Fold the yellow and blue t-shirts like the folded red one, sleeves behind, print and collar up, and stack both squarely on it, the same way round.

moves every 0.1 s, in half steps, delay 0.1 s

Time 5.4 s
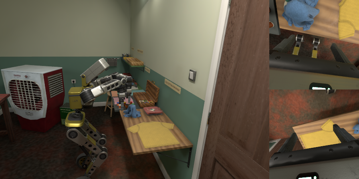C518 R476638549500600500480500598110e425598501 L487657632500600500521500402110e450610694

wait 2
R499502497500502500500
R497504494502504501500
R497508489504508500500e491514491
R496510487504510500500e486516488
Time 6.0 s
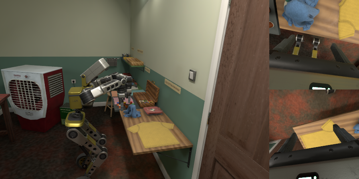C518 R476639548500600501482499598110e424599500 L487657632500600500521500402110e450610694

R491514486504512500500e487522486
R489518486506512501500e486528484
R489524486508514502500e486532484
R489526490510514503500e488538485
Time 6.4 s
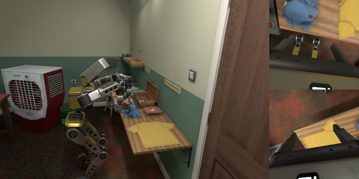C518 R474643545500600506492494599110e420606496 L487657632500600500521500402110e450610694

R488530496512514504500e490546484
R488534501511514506500e494546486
R489536508511512506500e502552488
R491536518511510506500
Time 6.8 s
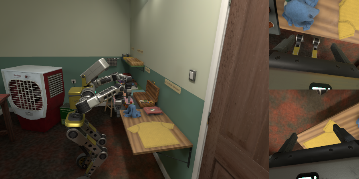C518 R472649545498599514502486599110e419614494 L487657632500600500521500402110e450611694

R493536526512506506500e514554494
R493536535512504506500e522558496
R493534544511500506500
R492530550507496504500e537550508
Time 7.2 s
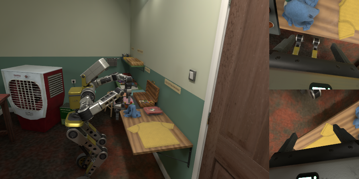C518 R470658552494597524506477597110e424629493 L487657632500600500521500402110e450611694

R492526554504494505500e543542513 Le500496500
R492522559503492504500e552532518
R492516563500490500500e556526522
R489512560497488501500e557518525
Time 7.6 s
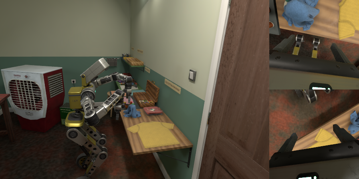C518 R468662563490596525502475597110e431635495 L487657632500600500521500402110e450610694

R488510554496488500500e555508528
R488508550493488496500e552500529
R488506545491488495500e550490530
R487504538489488494500e545480530
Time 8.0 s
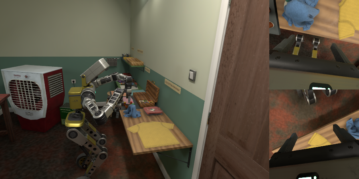C518 R466664575490598520493480598110e444637501 L487657632500600500521500402110e450610694

R488504532488488494500e542480528
R489504526487490491500e536476526
R493502519488492492500e532476525
R494500515488494492500e526478524
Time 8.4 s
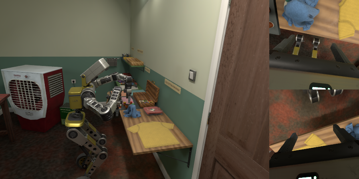C518 R463665581494599509484490598110e453633508 L487657632500600500521500402110e450610694

R494502511490494493500e519480519
R496502507492496494500e514480516
R497500505493496496500e511482513
R498500504495498497500
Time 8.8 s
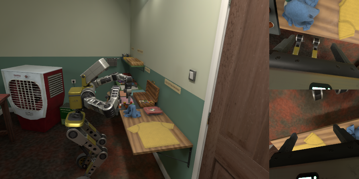C518 R462665583499600502480498598110e457629512 L487657632500600500521500402110e450610694

hold
hold
hold
hold
B500500498
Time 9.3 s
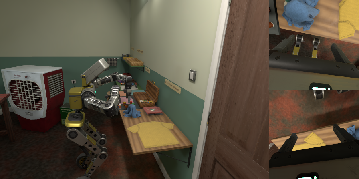C518 R462666584500600500480500598110e459627513 L487657632500600500521500402110e450611694

B500500492
B500500484
B500500476
R498500499 B500500468
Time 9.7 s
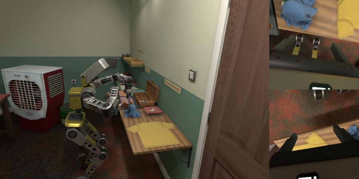C518 R461666580500600500484500599110e454627510 L488657628500600500516500401110e454611691

L501500498 B500500461
B500500454
B500500448
B500500441
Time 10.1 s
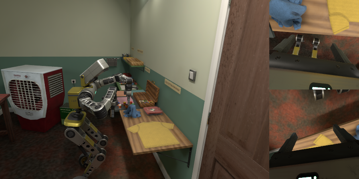C518 R456666571500600500495500600110e444627504 L489657615500600500505500400110e460611683

L498500499 B500500436
B500500431
B500500427
B500500423
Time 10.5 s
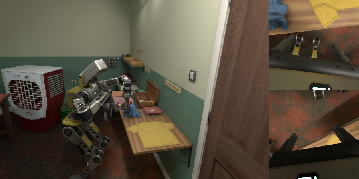C518 R445666558500600500515500599110e421627494 L486657594500600500485500401110e471611667

R499500497 B500500420
B500500418
B500500417
B500500416
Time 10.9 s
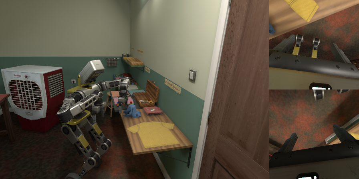C518 R427666542500600500541500591110e382627487 L476657566500600500459500409110e482611638

B500500416
B500500417
B500500420
B500500422
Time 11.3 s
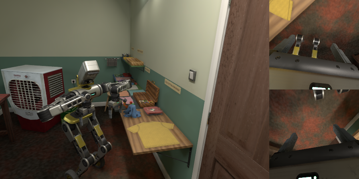C518 R409666534500600500560500580110e358627489 L463657547500600500440500420110e485611618

B500500425
B500500429
B500500434
R502500501 B500500439
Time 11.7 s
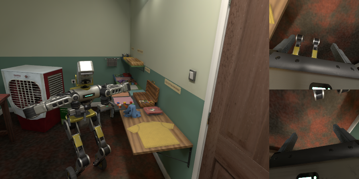C518 R390666530500600500576500565110e330627498 L445657531500600500424500435110e482611595

B500500445
B500500451
B500500458
B500500465
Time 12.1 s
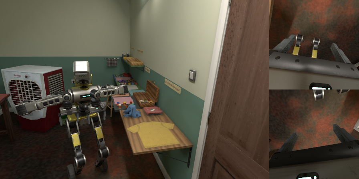C518 R377666529500600500586500552110e311627508 L431657521500600500414500448110e477611578

B500500473
L502500501 B500500481
R502500501 B500500489
L503500499 B502500496
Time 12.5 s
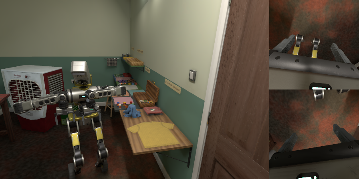C518 R370666530500600500589500545110e301627515 L423657518500600500411500455110e473611569

B510500499
R501500498 B525500500
B540500500
B551500500
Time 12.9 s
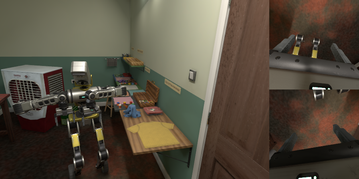C518 R374665522500600500589500545110e305627507 L428657509500600500411500455110e478611561

B557500499
B558500499
B554500500
B545500500
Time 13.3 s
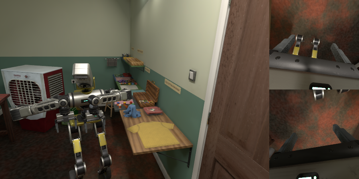C518 R384666502500600500590500545110e314627490 L437657490500600500411500455110e486611544

B533500500
L498498504 B517500500
B505500502
B501500507
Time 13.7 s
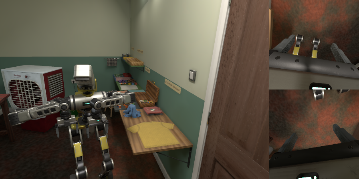C518 R390666491500600501589500545110e321627476 L443657479500600500411500455110e493611530

B503500515
B507500523
B510500531
B512500539
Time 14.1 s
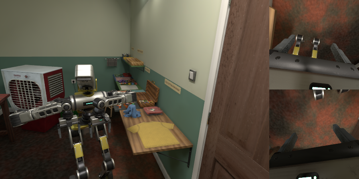C518 R396665488500600500586500550110e328627469 L450657480500600500414500449110e497611535

R503500499 B514501546
L502500501 B516501552
B518501558
B519501564
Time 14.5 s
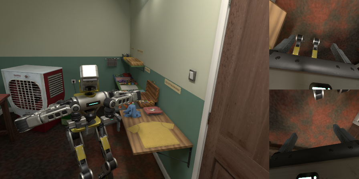C518 R414665483500600500578500563110e350627454 L468657483500600500423500437110e506611544

R500500500500498500500 B520501569
L502500501 B522501574
B523502577
B524502580
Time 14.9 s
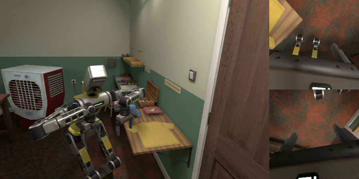C518 R439666480500600500561500579110e383627438 L493657493500600500438500421110e516611560

B524502582
B524502583
B524502583
B525502583
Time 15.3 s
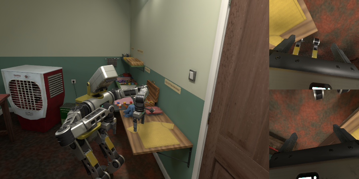C518 R464666483500600500543500590110e414627431 L514657507500600500457500410110e521611576

B525502583
B524502581
B523502578
B522501574
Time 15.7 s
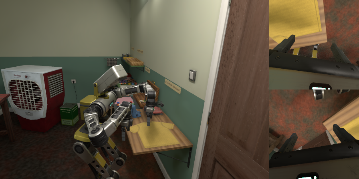C518 R495666495500600500516500599110e465627431 L536657531500600500483500401110e524611602

B521501570
B519501566
B517501561
B516501554
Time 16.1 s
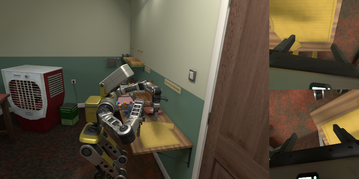C518 R512666507500600500499500600110e491627437 L546657550500600500501500400110e522611615

B514501548
B512500541
B510500534
L499500497 B508500526
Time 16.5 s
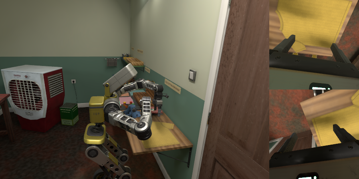C518 R524665519500600500484500599110e518627448 L552657566500600500516500401110e518611629

B506500518
R498500499500502500500 L499500497 B503500509
hold
hold
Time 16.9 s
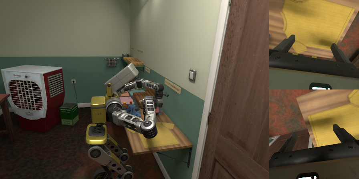C518 R527666522500600500481500598110e523627451 L553657570500600500519500402110e517611632

hold
hold
R500506500500500500497 L487502503500500500497
R500512500500500500491 L475506505500500500489
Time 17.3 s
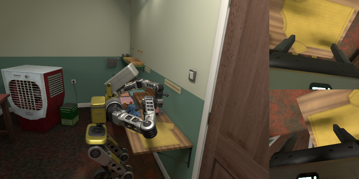C518 R527666521500600500481500598110e523627451 L553657569500600500519500402110e517611631

R498518499 L460512508
R498526499500500500492 L445518510500500500490
R498532499 L433524513
R499536497500498500492 L426530513500498500489
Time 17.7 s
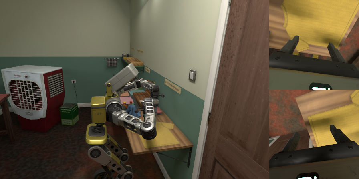C518 R527670521500600500481500598093e522629451 L543660571501600500519500402089e515611637

R499538497 L425534515
R499540497500500500491 L428538512499500502490
R499538497 L431542512
R498538499500500500492 L434544511501500503490
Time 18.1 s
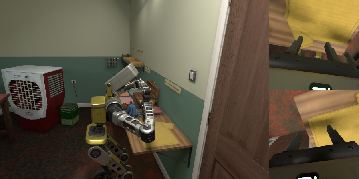C518 R527679521500600500481500598076e521633449 L527668574501600500520499402068e513614644

R498538499 L437544508e496510512
R499540497500500500491 L443546506500500500489e497510510
R499540497 L444550507
R500538500501498498492 L447552506500500500490
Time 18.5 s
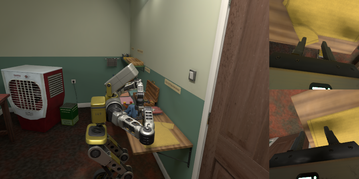C518 R526688520499600500481500598059e520637449 L512679576500600500520500402047e512618648

R501538498 L451552504
R499538497500500500492 L453554503499498502497
R499538497 L456556502
R498538499500500500494 L462558500
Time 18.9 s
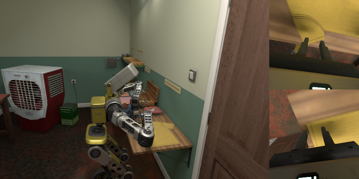C518 R526696520500600500480500598043e519640448 L503689577500600500521500402034e513622648

R499534497 L467558499
R499528497500500500497 L475552501
R498520499 L482540500
R498514499 L489528499
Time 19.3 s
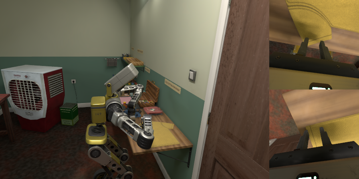C518 R526703520500600500480500598034e518643448 L496701577500600500521500402034e515630645

R500508500 L494514499
hold
hold
hold
R499504502 L501506503
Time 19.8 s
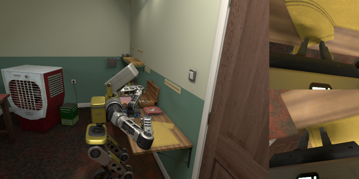C518 R526704520500600500480500598034e518644448 L495704577500600500521500402034e516633644

R499512502 L503514504
R497510501 L501514503
L501508503
L499506502
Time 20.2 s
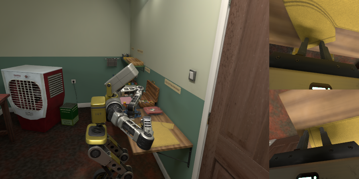C518 R526706520500600500480500598034e518645448 L496706577500600500521500402034e515634645

L500506500
R500502500
L500504500
R500502500 L500506500
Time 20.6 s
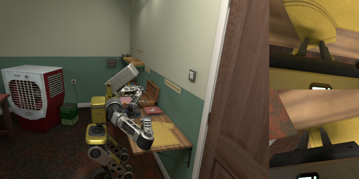C518 R525706520500600500480500598034e518645448 L496707577500600500521500402034e515635645

R502502501 L500506500
hold
R500504500 L500506500
R500502500500500500495 L500506500500500500493
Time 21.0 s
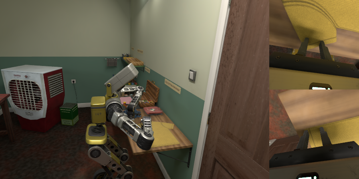C518 R526706520500600500480500598034e518645448 L496707577500600500521500402034e515635645

R499502502 L500504500
R501502503500500500495 L500504500500500500495
R499502502
R498500504500500500495 L499504502502500501495
